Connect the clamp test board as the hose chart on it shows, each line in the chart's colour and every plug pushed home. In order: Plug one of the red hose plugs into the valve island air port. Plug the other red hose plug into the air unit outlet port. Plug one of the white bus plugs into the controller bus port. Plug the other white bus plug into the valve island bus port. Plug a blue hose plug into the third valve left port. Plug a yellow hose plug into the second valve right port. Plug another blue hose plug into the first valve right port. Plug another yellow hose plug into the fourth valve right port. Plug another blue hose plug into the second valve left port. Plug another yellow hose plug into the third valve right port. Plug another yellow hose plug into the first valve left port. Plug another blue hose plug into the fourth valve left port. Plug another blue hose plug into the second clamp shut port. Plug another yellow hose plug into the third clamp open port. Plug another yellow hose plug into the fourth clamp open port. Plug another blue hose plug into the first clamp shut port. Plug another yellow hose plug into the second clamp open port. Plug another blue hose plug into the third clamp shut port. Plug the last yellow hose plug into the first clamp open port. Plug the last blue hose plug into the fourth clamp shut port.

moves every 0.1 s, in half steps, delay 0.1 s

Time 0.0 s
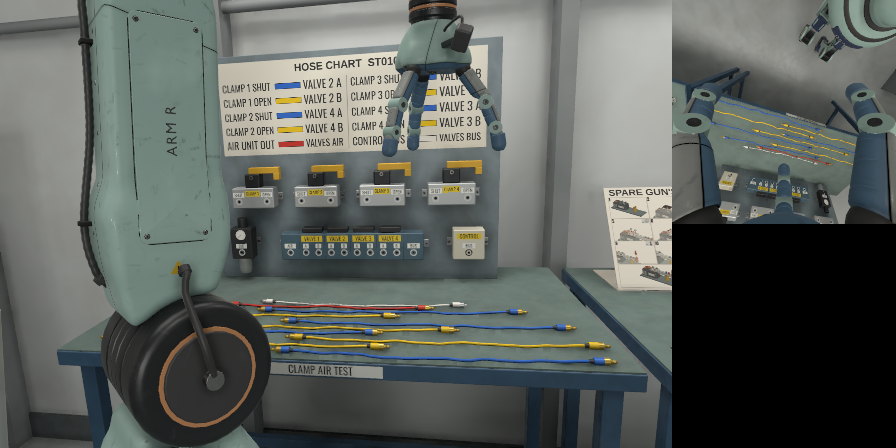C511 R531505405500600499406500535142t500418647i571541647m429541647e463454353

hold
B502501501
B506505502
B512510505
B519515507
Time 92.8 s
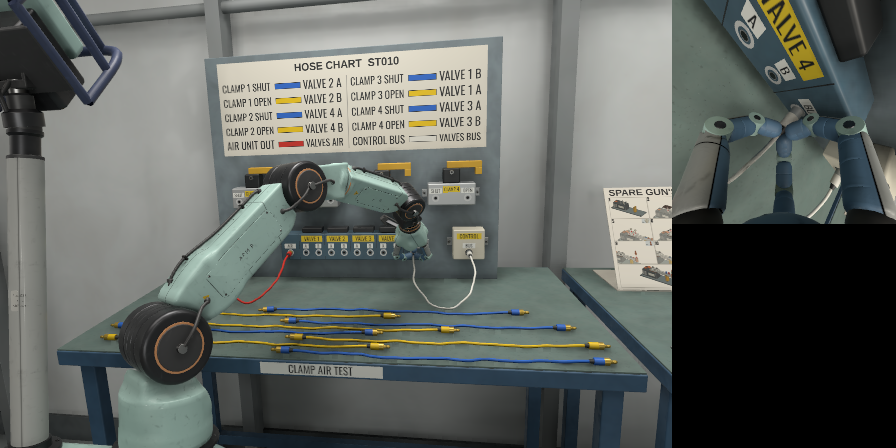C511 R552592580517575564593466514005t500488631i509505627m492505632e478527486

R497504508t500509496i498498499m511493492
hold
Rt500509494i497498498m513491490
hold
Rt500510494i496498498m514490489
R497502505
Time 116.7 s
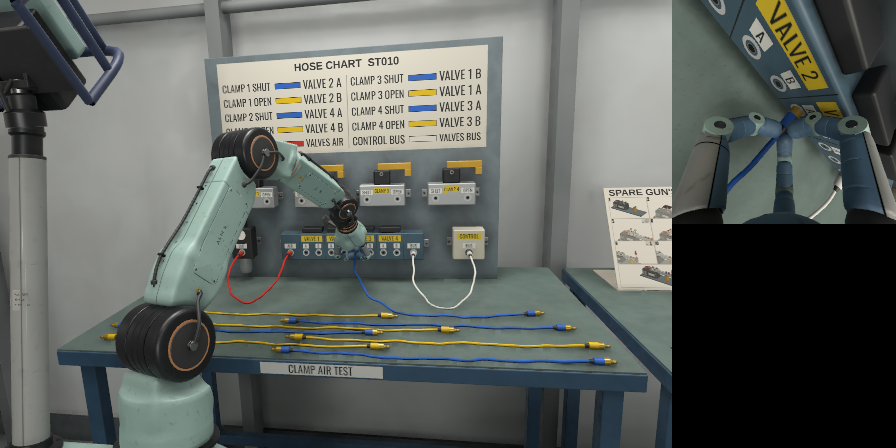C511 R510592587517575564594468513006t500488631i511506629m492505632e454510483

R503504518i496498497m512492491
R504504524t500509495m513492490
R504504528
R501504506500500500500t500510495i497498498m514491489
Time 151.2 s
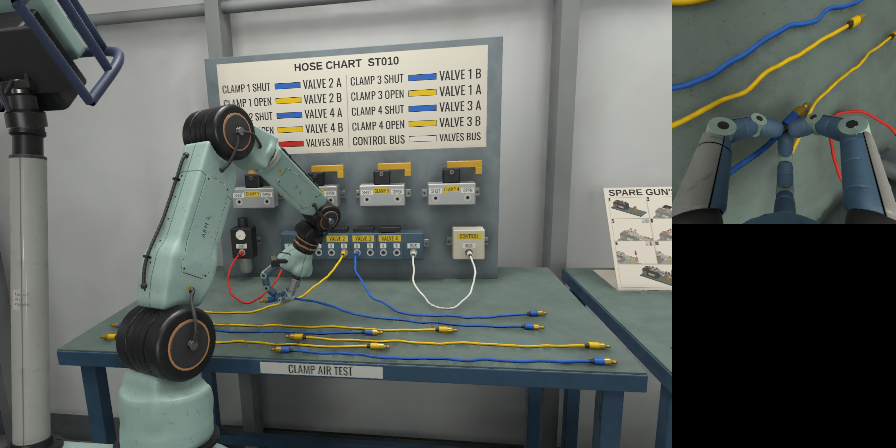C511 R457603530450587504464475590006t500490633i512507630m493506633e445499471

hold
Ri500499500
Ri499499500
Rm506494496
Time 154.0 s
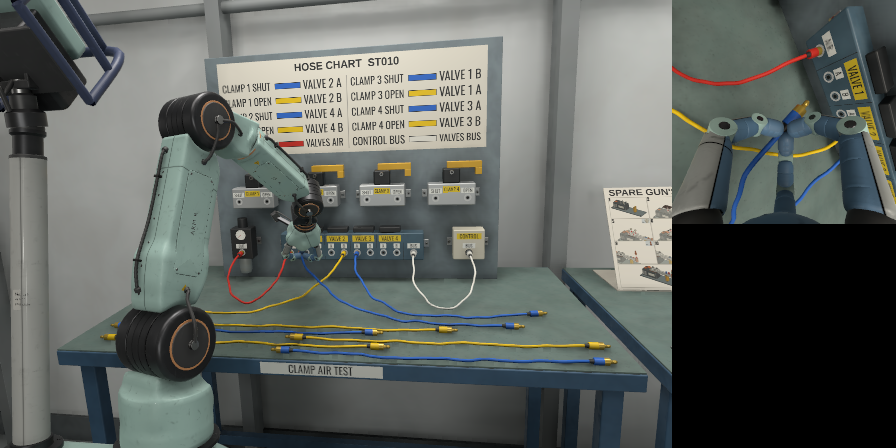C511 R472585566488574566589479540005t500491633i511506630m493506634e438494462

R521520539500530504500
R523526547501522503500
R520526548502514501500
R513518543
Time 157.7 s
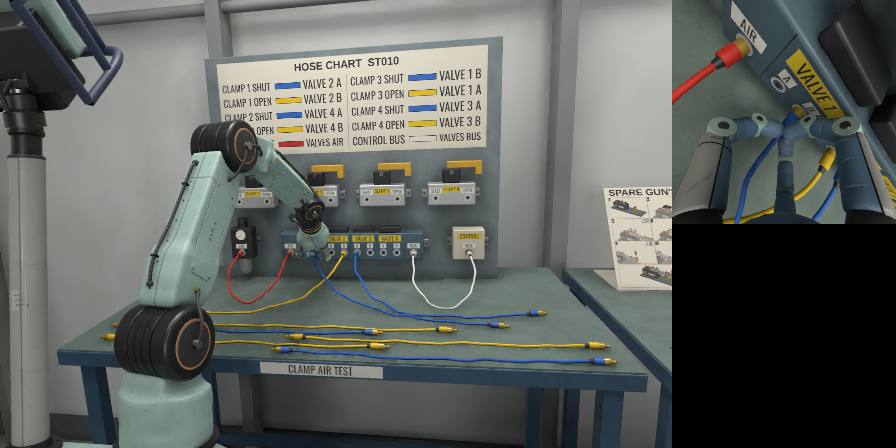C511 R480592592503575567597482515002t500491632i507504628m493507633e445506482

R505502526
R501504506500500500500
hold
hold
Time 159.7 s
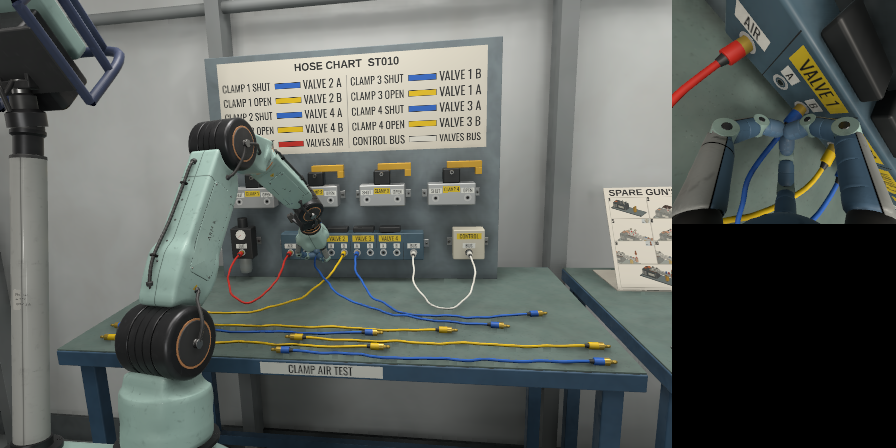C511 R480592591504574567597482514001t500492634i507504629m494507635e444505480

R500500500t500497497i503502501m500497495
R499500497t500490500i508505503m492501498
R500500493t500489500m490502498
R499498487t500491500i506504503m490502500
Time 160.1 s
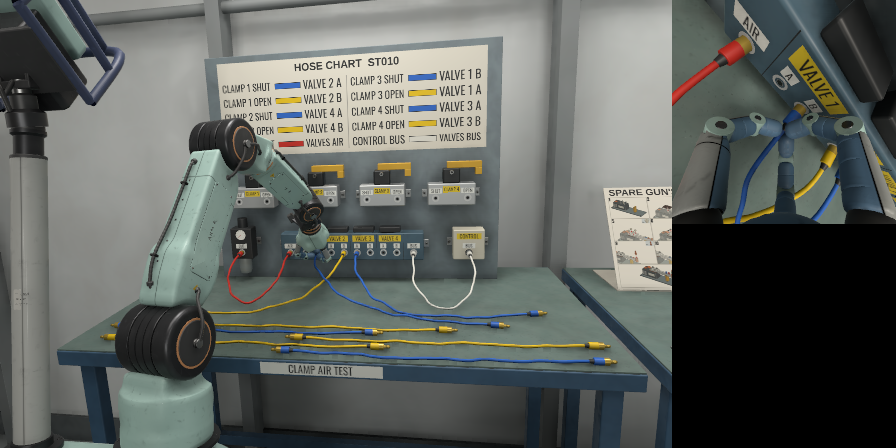C511 R480592591504574567597482514009t500486633i511506630m491507632e444505480

R497496489i504503501m493503500
R499492487i503502501m497502501
R498484485
R495470474
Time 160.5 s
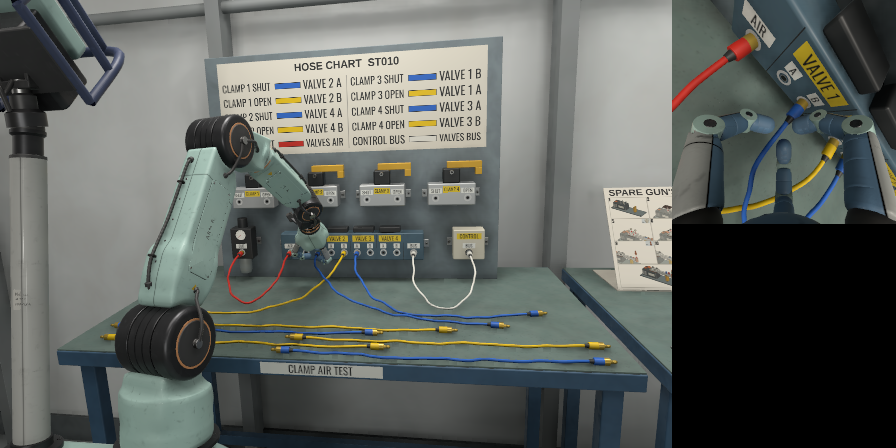C511 R480591588504574567597482514023t500480632i516510632m482510632e443503478

R494458464
R495456459500502500500
R497462456497506501500
R503462443496516502500
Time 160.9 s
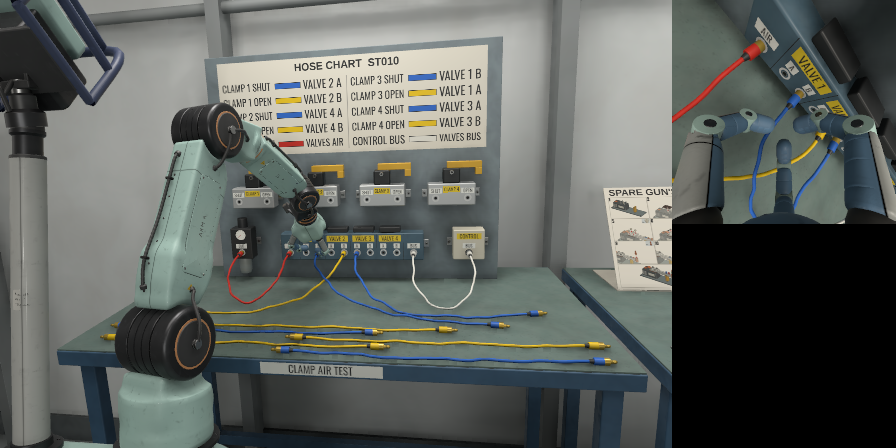C511 R479582580505574567598482513024t500480632i517510633m482510633e440498470

R512460427494528501500
R530476425492534502500
R549494429492536502500
R560508434492538502500
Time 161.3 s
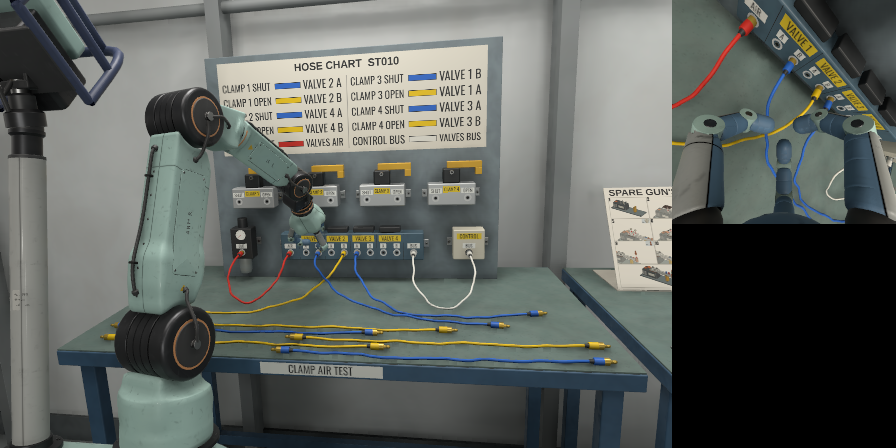C511 R483576564517577562598484493024t500480632i517510633m482510633e434492458

R564514436492538502500
R566516435492540502500
R568518436492538502500
R568518436492538502500
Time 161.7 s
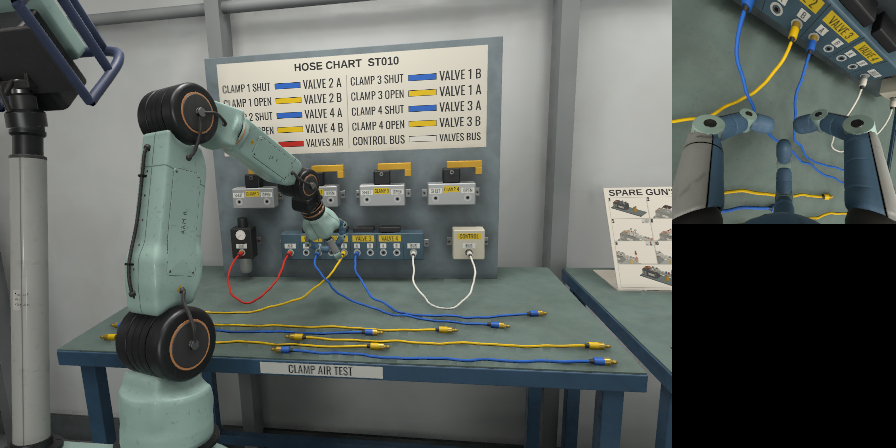C511 R497579550532580551593485466024t500480632i517510633m482510633e432491454

R568516436492540502500
R568516436490540501500
R571518436490538501500
R570518437492538502500
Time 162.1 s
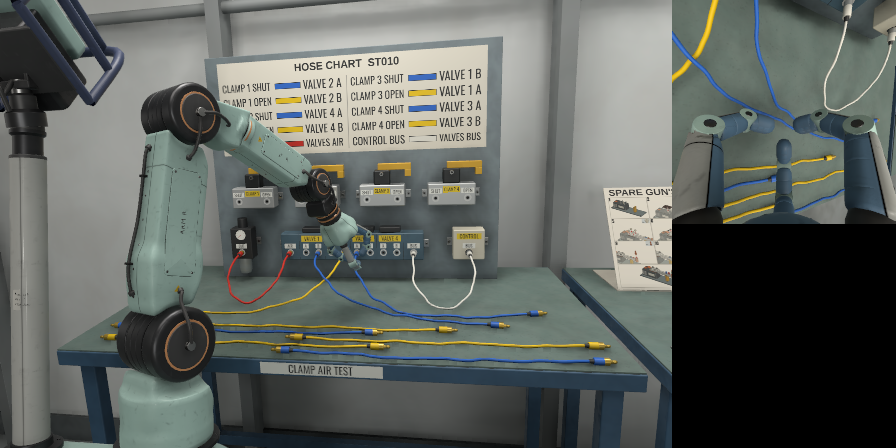C511 R511582535543583535580484442024t500480632i517510633m482510633e433491454

R568516436492540502500
R570516437491540499500
R570516437491538499500
R570516437492538502500
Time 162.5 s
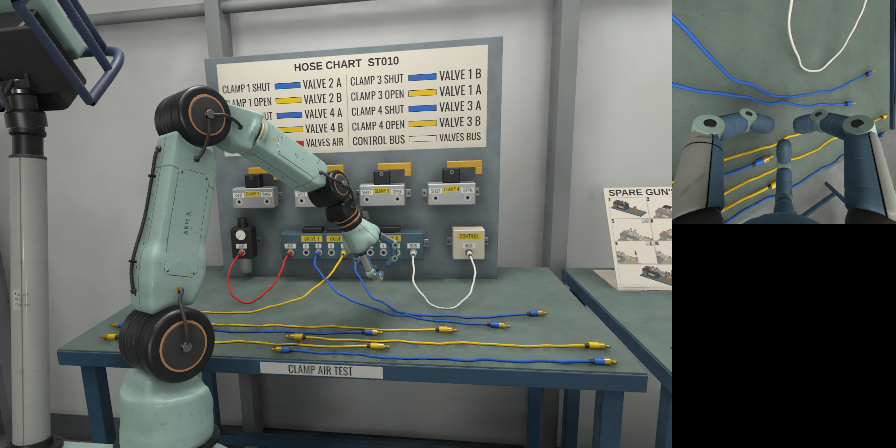C511 R526586520549585517561481423024t500480632i517510633m482510633e437492457

R570518437492538502500
R570522437492538502500
R565528441493534500500
R556550452494526499500
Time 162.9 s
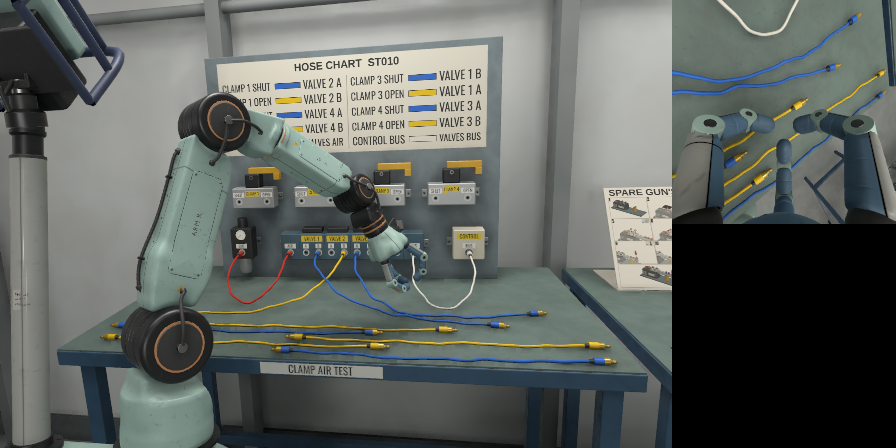C511 R541590506549587499537477410024t500480632i517510633m482510633e445495461

R542568467496514500500
R527568484498506499500
R514558492
R506538499
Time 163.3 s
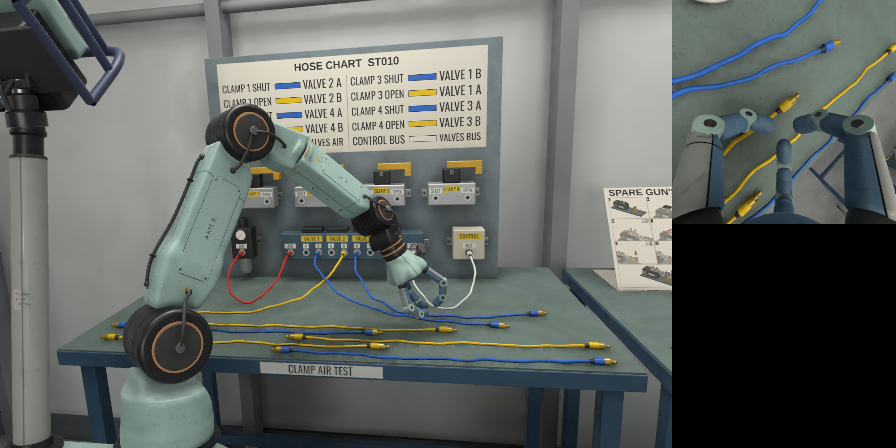C511 R548603499549587492528475407024t500480632i517510633m482510633e455500466

R503522499500500500500
R503512499
hold
hold
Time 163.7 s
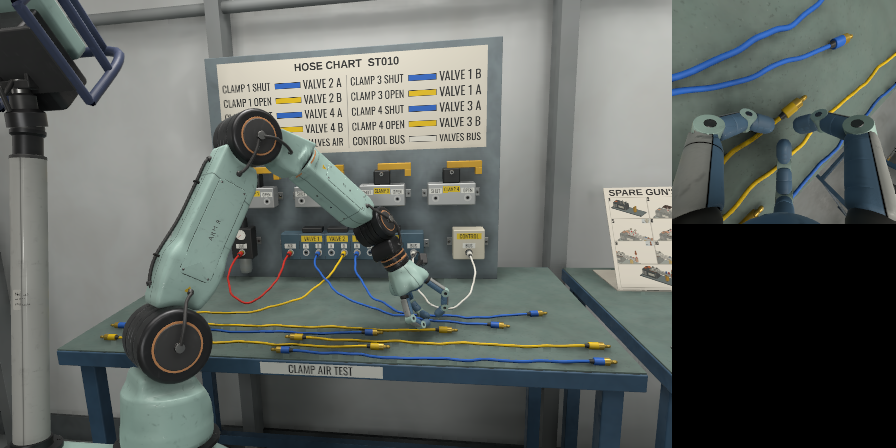C511 R549608499549587492528475407024t500480632i517510633m482510633e458502468

hold
R500502500
R503506499
R507508500
R508510498
R507510497
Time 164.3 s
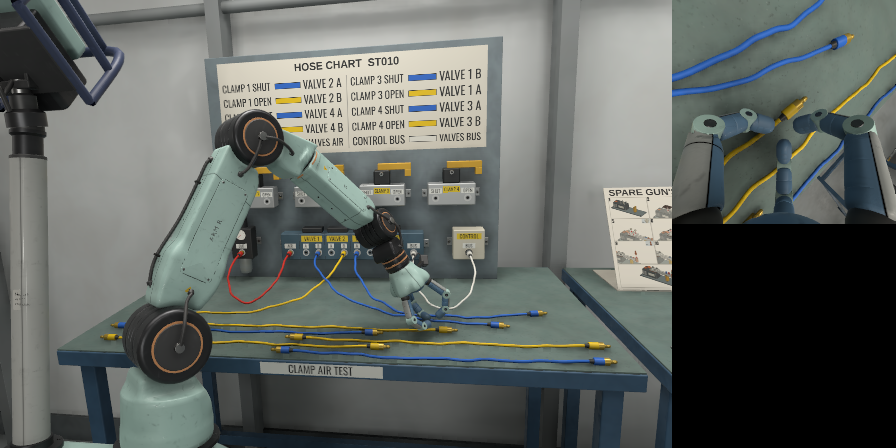C511 R550609499549587492528475407024t500480632i517510633m482510633e459503468

R506510499
R507508500
R507508500
R507508500
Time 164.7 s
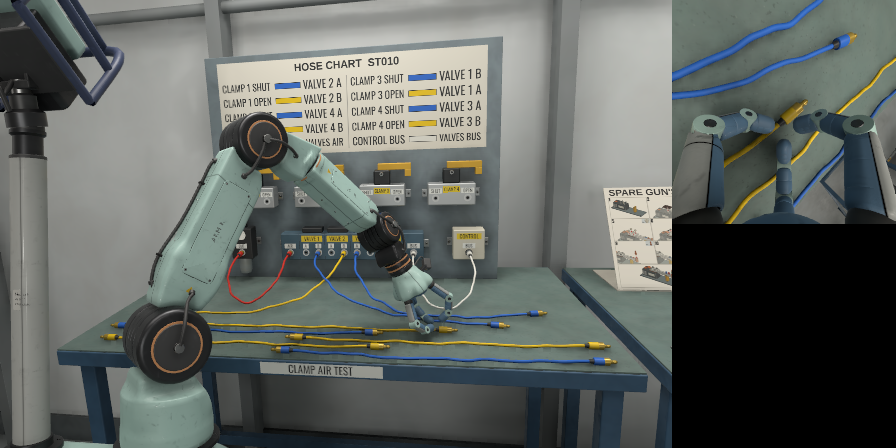C511 R551611498549587492528475407024t500480632i517510633m482510633e461504469

R506510499
R506510499
R503510499
R502508501
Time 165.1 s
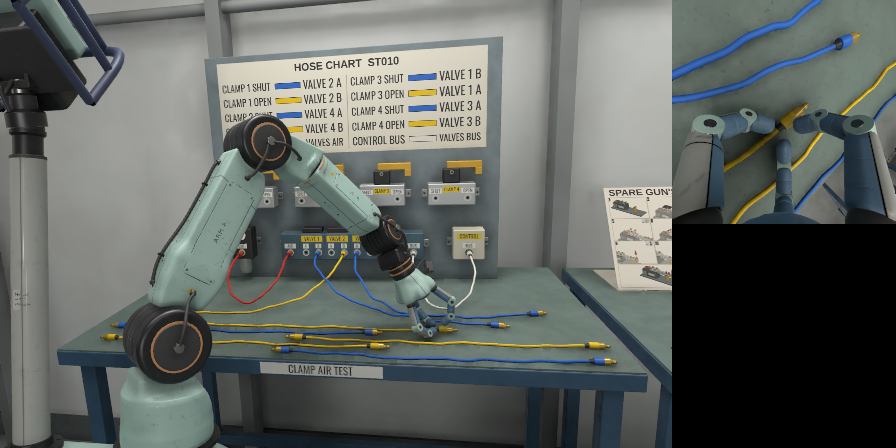C511 R553613498549587492528475407024t500480632i517510633m482510633e463505470

R500508500
R500500500
hold
hold
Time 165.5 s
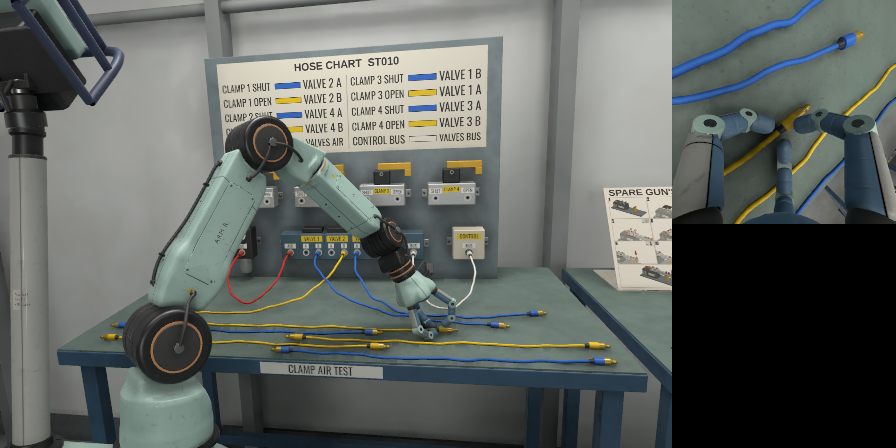C511 R553614498549587492528475407024t500480632i517510633m483510633e463506470

hold
hold
hold
R500506500t500503500i498499500m502498500
R500510500t500506500i496497500m504497500
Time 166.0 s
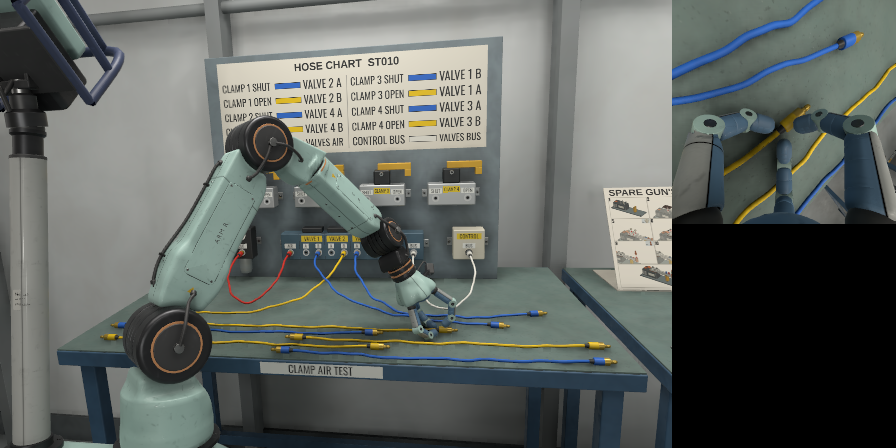C511 R553614498549587492528475407024t500480632i517510633m483510633e463506470

R498512499m504497500
R498514499t500504500m504497500
R500516500t500504500m504497500
Rt500504500m504498500
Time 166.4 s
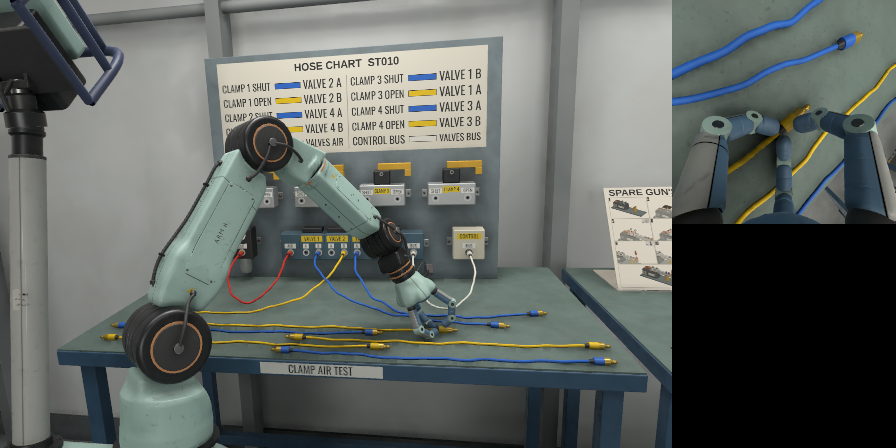C511 R553614498550586492528475407016t500486632i518509632m487507633e463506470

R499516497t500499500i499501500m504498500
Rm505498500
Ri500501501m504497500
R501512498t500501499i498500500m502499498
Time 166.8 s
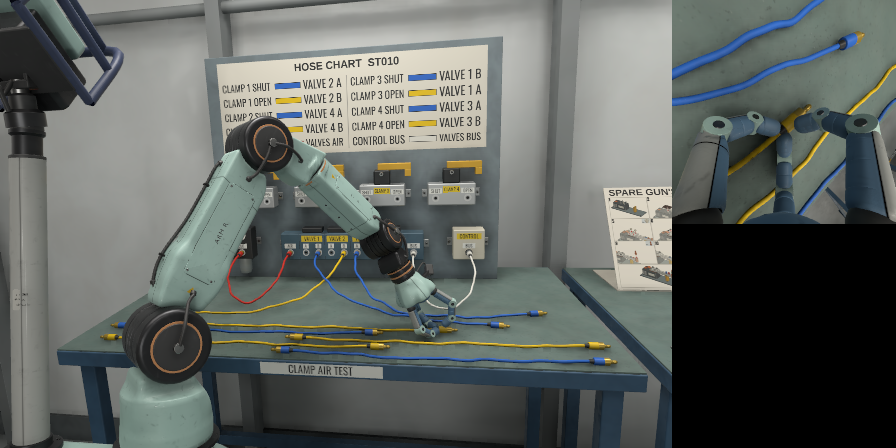C511 R553615498550586492528475407014t500486632i519510631m492505633e463506470

R501502498t500504498i495498498m504497496
R501490498i494498498
R498474499t500504498i494497498m505496496
R494462501t500503499i498499500m503497497
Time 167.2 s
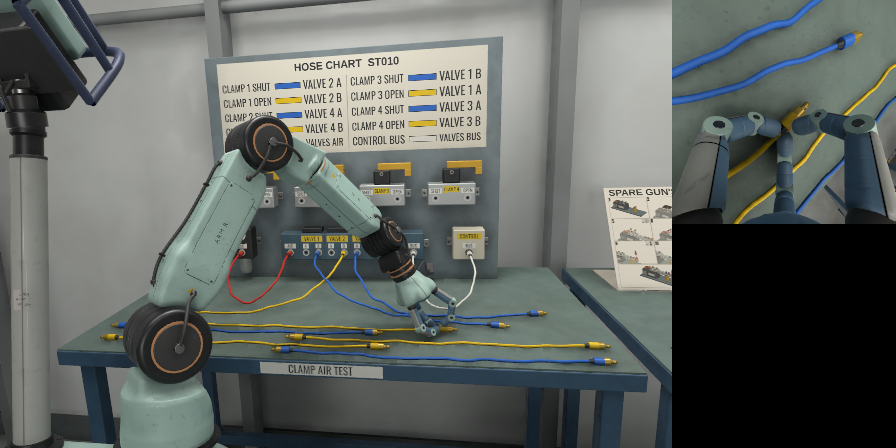C511 R553613498549587492528475407010t500488631i515509630m493505632e463505470

R492452502
R489448503
R493468500i499500500m504496497
R497490501
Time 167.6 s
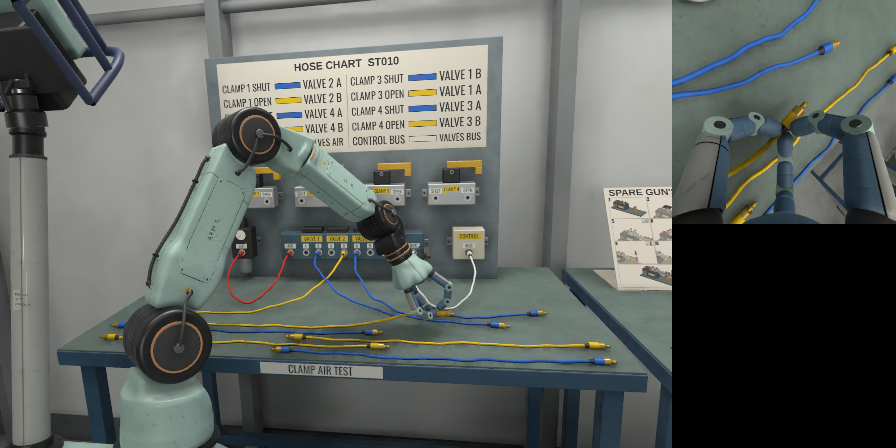C511 R551603498549587492529475407009t500488632i514508630m493506632e458502467

Rt500503499
R500500500
R500498500
R501492510499492502500i499499500
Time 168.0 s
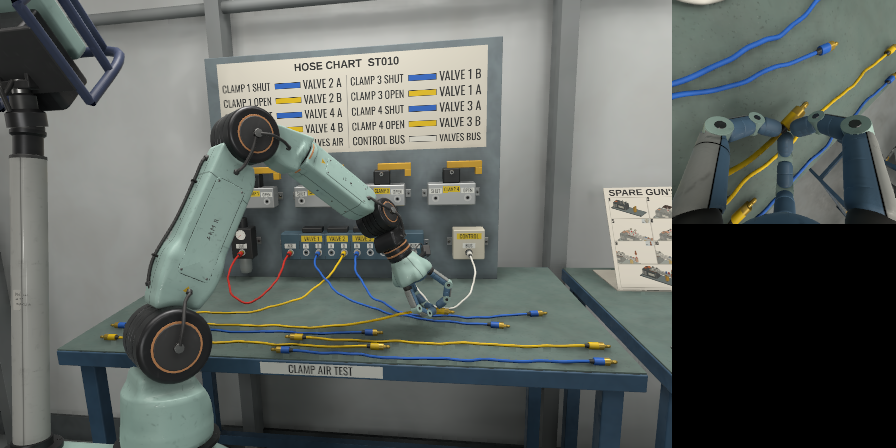C511 R551603498549587492528475407009t500488632i514508630m493506633e457501467

R501484522499484506500t500503498
R499476532499476509500
R498468541500468512500
R498464546500464512500
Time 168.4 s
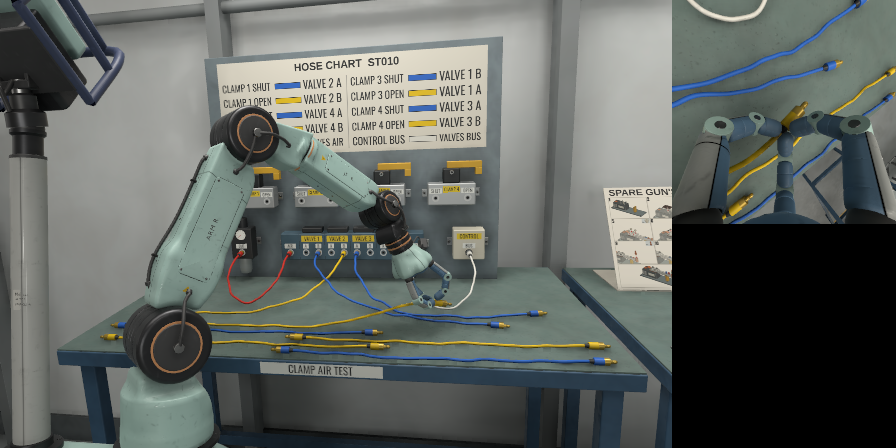C511 R551599504545589498542476413008t500488632i514508630m493506633e457501466

R499466547501464510500
R498470548502464508500
R496472547503464507500
R496474547506462506500
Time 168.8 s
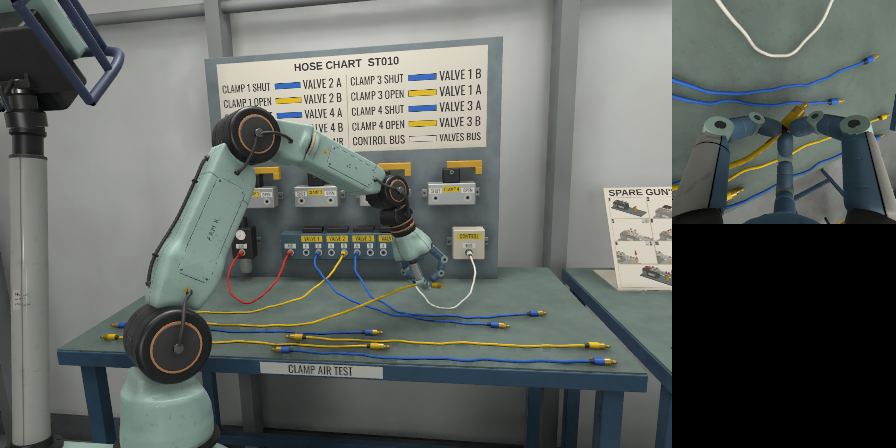C511 R550591515538592510566481428008t500488632i514508630m493506633e458501466

R495476549507462504500
R493480550506462501500
R491484549507464500500
R491486549510464499500
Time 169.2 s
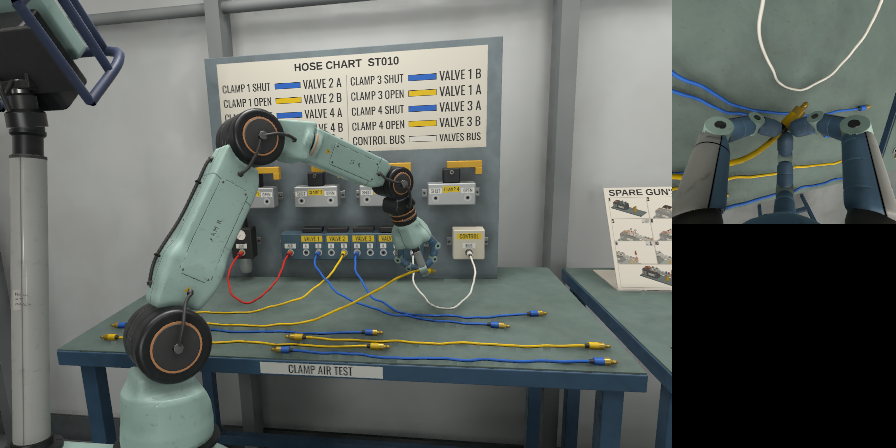C511 R549587526531592523584485448008t500488632i514508630m493506633e459502467

R490488550511464497500
R490492550510464495500
R490494550511464493500
R488496549512466491500
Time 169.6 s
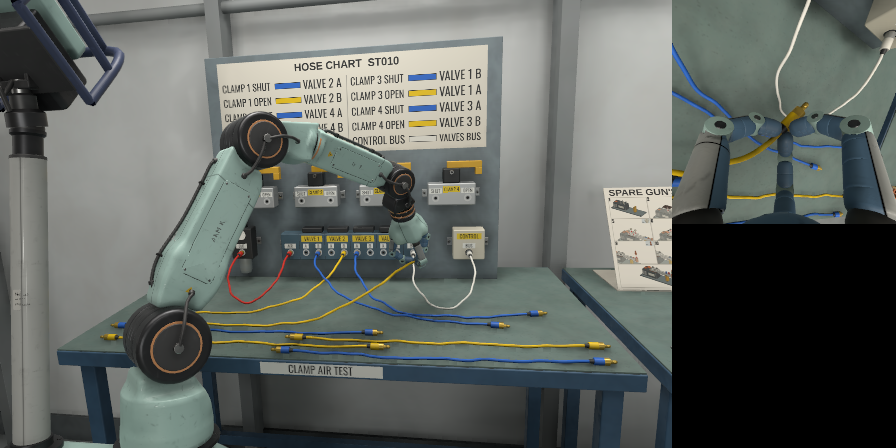C511 R547584538525589538595485472008t500488632i513508630m493506633e461504468

R486500548514466490500
R486506545515466488500
R486510545513468487500
R483514546514470485500
